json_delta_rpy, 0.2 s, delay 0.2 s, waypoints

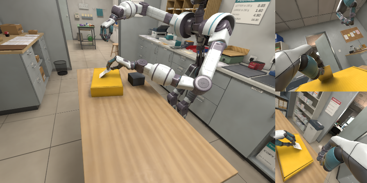R 837 -232 316, 9 4 -100, 92 37 9, 0, tips 19 56 148, 33 61 153, 5 63 154. L 870 -6 149, 72 -38 -58, -61 4 -79, 0, tips 21 -49 152, 30 -64 154, 6 -65 154. Base. Camera 1072 952 525, -37 -77 -52, -92 39 7

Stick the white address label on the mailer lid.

{"right": {"position": {"x": 0.2, "y": 0.0, "z": 0.1}, "rotation": {"roll": -0.1, "pitch": 0.6, "yaw": -0.7}, "thumb": {"thumb_x": 0.2, "thumb_y": -6.8, "thumb_z": 2.2}, "index": {"index_x": -1.6, "index_y": 3.2, "index_z": 1.7}, "middle": {"middle_x": -1.0, "middle_y": 2.0, "middle_z": 1.0}}, "left": {"position": {"x": -7.2, "y": 1.1, "z": -11.5}, "rotation": {"roll": 0.9, "pitch": -0.6, "yaw": -0.8}, "thumb": {"thumb_x": 2.1, "thumb_y": -15.3, "thumb_z": -5.1}, "index": {"index_x": -0.7, "index_y": 11.0, "index_z": -4.5}, "middle": {"middle_x": 0.8, "middle_y": 4.8, "middle_z": -2.6}}, "base": {"forward": -0.8, "left": 0.0, "turn_left": 0.0}}
